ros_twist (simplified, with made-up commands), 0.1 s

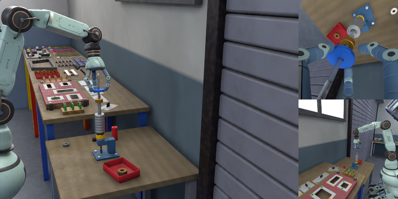R 401 -62 340, -9 -30 -95, 96 23 -16, 54, tips 0 -37 147, 25 15 145, -34 20 147. Base. Camera -319 -1431 753, 57 77 -29, 80 -60 0

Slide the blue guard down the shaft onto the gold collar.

twist: {linear: {x: -0.009, y: 0.002, z: -0.088}, angular: {x: 0.00, y: 0.00, z: 0.00}}
gripper: {position: 0.039}
thumb: {thumb_x: 0.000, thumb_y: 0.000, thumb_z: 0.000}
index: {index_x: 0.000, index_y: 0.000, index_z: 0.000}
middle: {middle_x: 0.000, middle_y: 0.000, middle_z: 0.000}
cmd_vel: {linear: {x: 0.000, y: 0.000}, angular: {z: 0.00}}
